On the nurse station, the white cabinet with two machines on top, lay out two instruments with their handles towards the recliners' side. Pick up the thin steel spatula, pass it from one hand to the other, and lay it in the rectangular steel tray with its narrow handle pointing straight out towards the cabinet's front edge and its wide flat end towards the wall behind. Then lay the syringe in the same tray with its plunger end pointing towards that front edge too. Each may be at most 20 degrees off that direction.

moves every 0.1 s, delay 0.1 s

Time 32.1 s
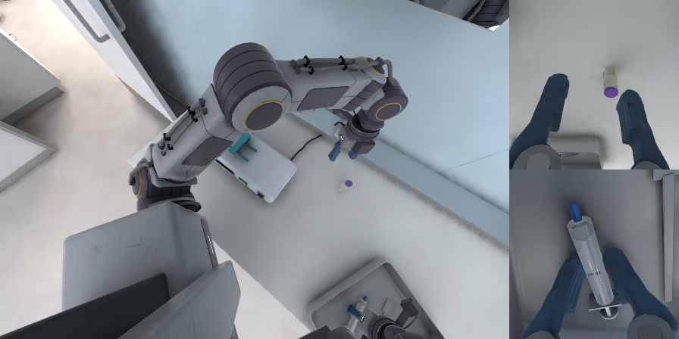C568 R567639204500600500578500438016e548554158 L562610305502599484599500512042e499543296

hold
hold
R500500500500500500509
hold
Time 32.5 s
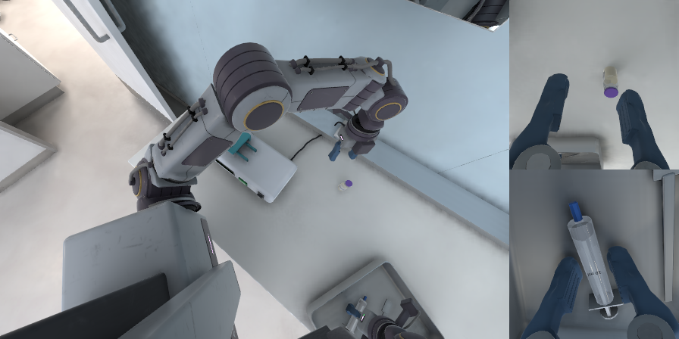C568 R567639204500600500578500438023e548554158 L562610305502599484599500512042e499543296

hold
hold
hold
R500497500
R500492500
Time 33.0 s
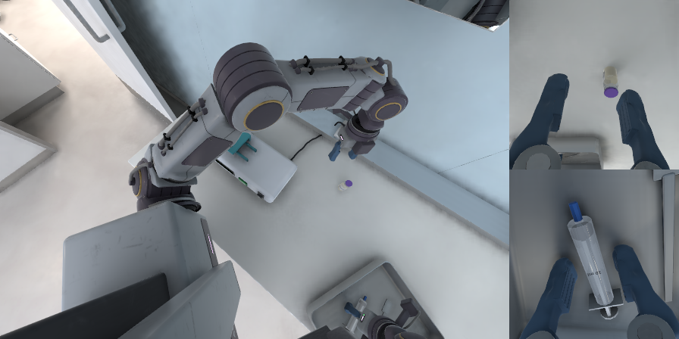C568 R567639204500600500578500438032e548554158 L562610305502599484599500512042e499543296

R500482500
R500473500
R500462500e489485496
R500454500e487482496
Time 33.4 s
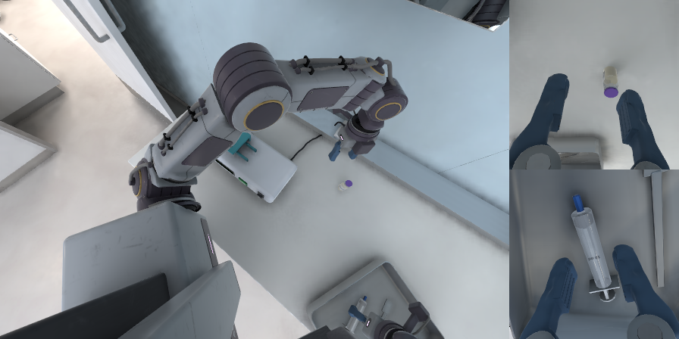C568 R567632204500600500578500438032e546552157 L562610305502599484599500512042e499543296

R500450500e484477499
R500451500e480473503
R500459500e481476505
R500468500
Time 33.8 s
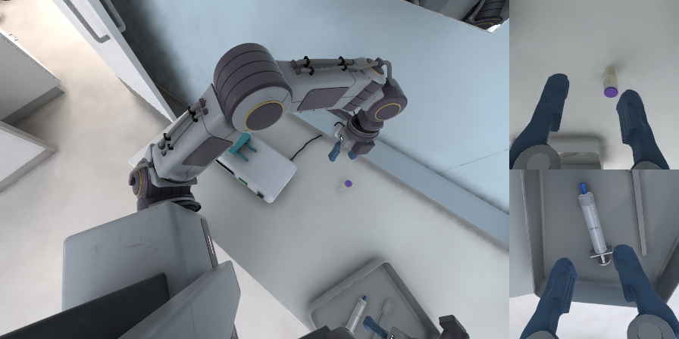C568 R567616204501600501578500438032e540545156 L562611305502599484599500512042e499543296

R500481500
R500491500
hold
hold
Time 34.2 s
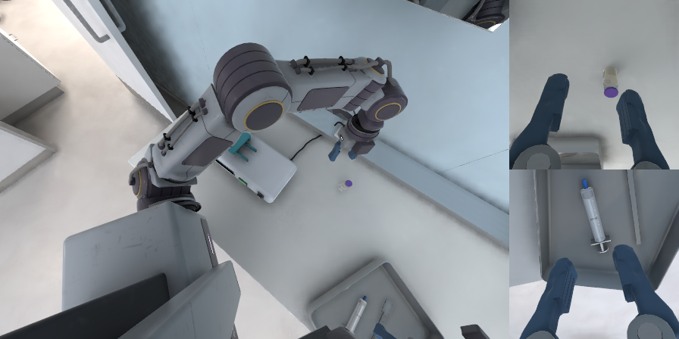C568 R567609204500600500578500438032e536540157 L562610305502599484599500512042e499543296

hold
hold
hold
hold
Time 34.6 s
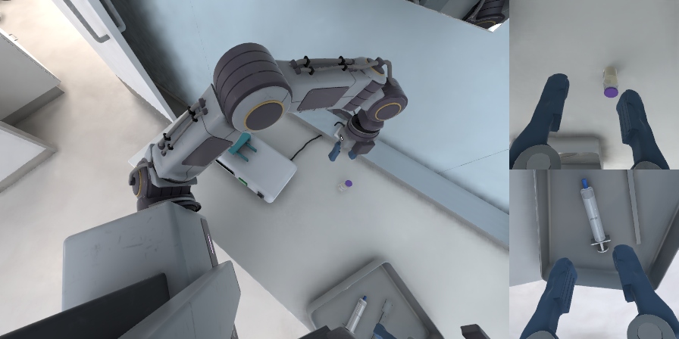C568 R567609204500600500578500438032e536540157 L562610305502599484599500512042e499543296

hold
hold
hold
hold
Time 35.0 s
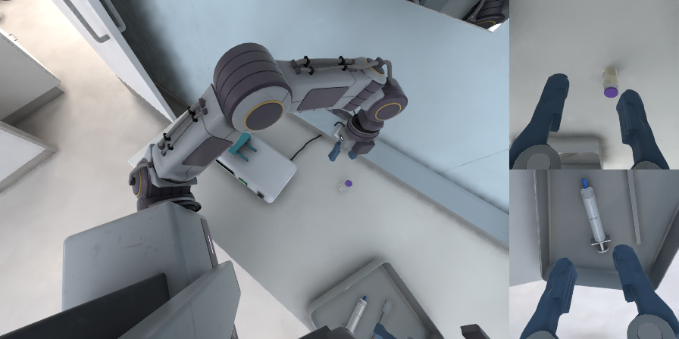C568 R567609204500600500578500438032e536540157 L562610305502599484599500512042e499543296

done
